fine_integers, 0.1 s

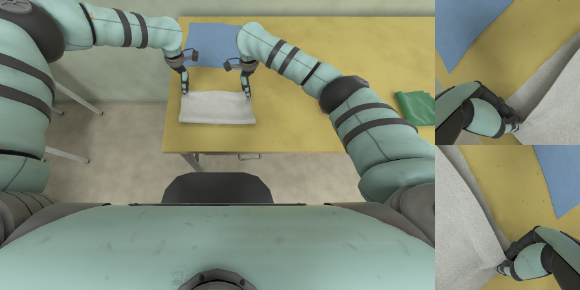R 510 -121 830, -62 -23 -74, 77 0 -64, 0, tips 12 39 104, 19 41 105, 3 41 107. L 527 132 829, -64 0 -77, -76 1 64, 0, tips 11 -35 104, 18 -40 105, 3 -40 106. Base. Head 0 63. Camera 128 1 1325, 32 0 -95, 0 -100 0
51044,-12096,83022,-18014,-19657,9093,0,1183,3907,10358,1914,4150,10527,266,4148,10666,52687,13162,82935,18100,-18231,-6651,0,1067,-3523,10432,1794,-3960,10451,287,-3965,10565,0,0,0,-10,11003

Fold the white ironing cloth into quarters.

51296,-12146,82840,-18981,-20413,7610,2667,1283,1507,10458,1813,6550,10527,266,6548,10566,52856,13157,82767,19035,-19167,-5439,2933,1267,-1223,10532,1894,-6660,10651,287,-6565,10565,-3,2,1,-18,10986
